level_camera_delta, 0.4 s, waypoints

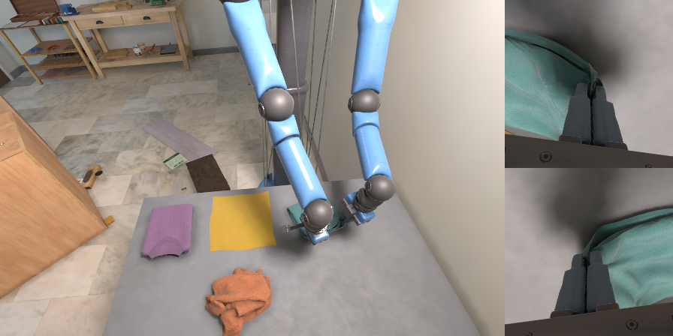R 157 770 381, 7 98 21, -34 -17 92, 6. L 286 768 434, -19 98 11, 34 17 -92, 6. Base. Camera 1643, -5 73 68, 100 6 0

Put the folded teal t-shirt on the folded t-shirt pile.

R499499503500501501499 L500500500500500500501
